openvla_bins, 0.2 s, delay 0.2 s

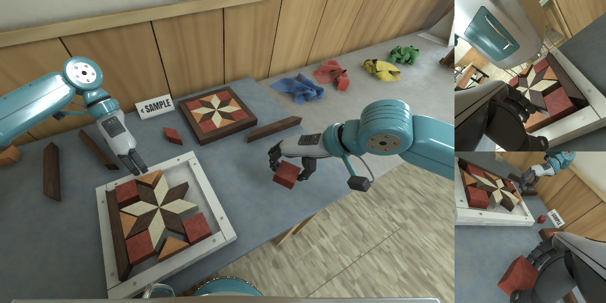R 150 48 488, 0 61 80, -86 -40 31, 47, tips 16 14 124, 21 76 126, 4 76 126. L -248 32 515, 0 61 79, -67 -59 45, 42, tips 15 -18 124, 21 -76 126, 4 -76 126. Base. Camera 518, 0 -61 -79

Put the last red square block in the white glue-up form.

90 125 131 128 139 142 85 128 128 128 128 128 128 128 128 128 116 123 132 128 112 106 114 128 128 128 128 128 128 128 128 128 128 128 128
